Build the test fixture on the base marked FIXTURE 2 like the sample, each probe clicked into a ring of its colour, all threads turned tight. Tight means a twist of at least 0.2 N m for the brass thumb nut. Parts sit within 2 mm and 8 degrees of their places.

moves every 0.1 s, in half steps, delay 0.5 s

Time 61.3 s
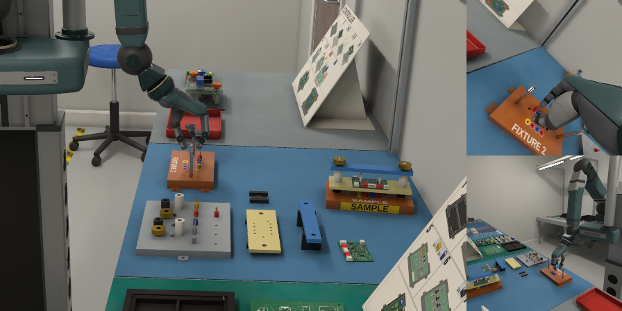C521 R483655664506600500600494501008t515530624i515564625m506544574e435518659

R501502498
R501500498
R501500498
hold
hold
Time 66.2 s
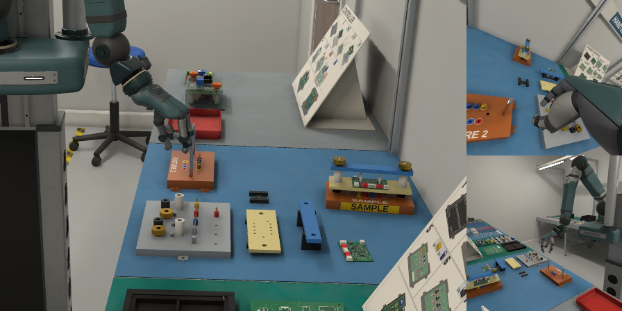C521 R475643622517598512581493441014t515526624i515567625m507544574e422509637

R495520488
hold
hold
hold
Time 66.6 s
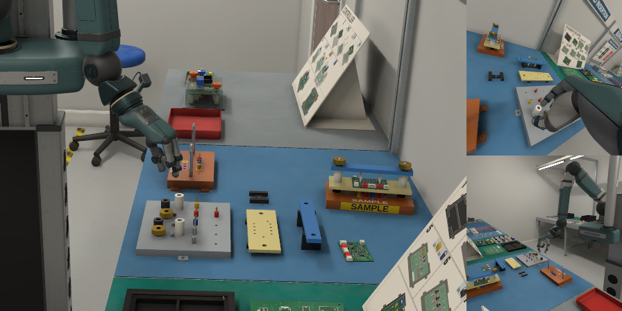C521 R473650608523597513567494426014t515526624i515567625m507544574e424515628

R500520500
R500540500
R500542500
R500532500
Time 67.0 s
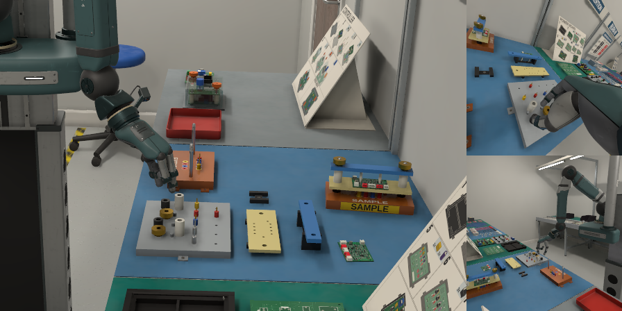C521 R472655604524596512563494423014t515526624i515567625m507544574e427519624

R498516501
hold
hold
Rt500505500i500495500
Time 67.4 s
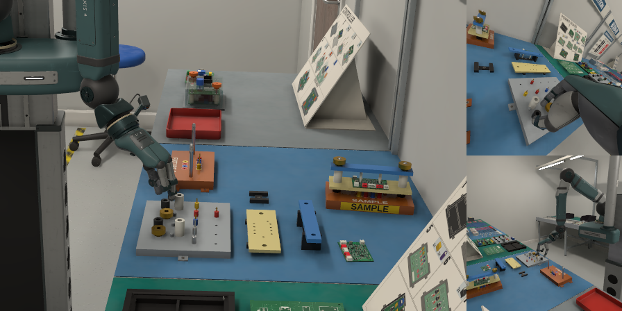C521 R472661604524596513563494423014t515526624i515567625m507544574e431525622

hold
Rt500505500i500494500
Rt500504500i501494500
Rt500504500i501494500
Rt500501500i500498500
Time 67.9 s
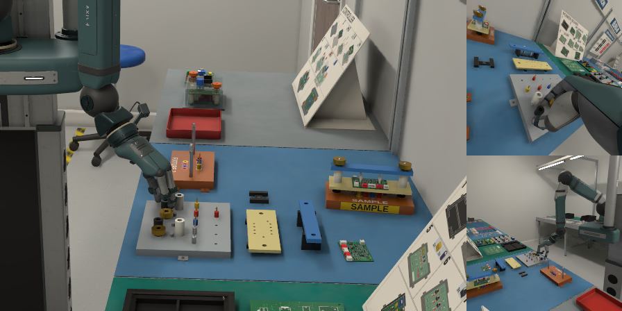C521 R472663604524596512563494423014t515526624i515567625m507544574e432527621

Rt501505498i501495498m500500499
Rt501510497i501491497m500500497
Rt501512496i502489496
Rm500500497
